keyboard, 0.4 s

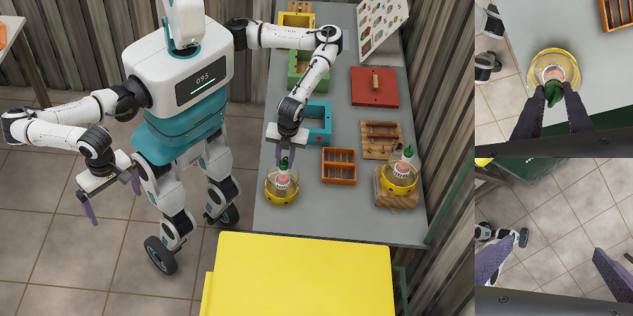R -330 1159 777, 0 100 0, -73 0 -68, 128. L 150 1380 1093, 0 100 0, 97 0 -25, 29. Base. Camera 1549, 0 78 63, 100 1 0

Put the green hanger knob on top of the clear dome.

L> q5 z12
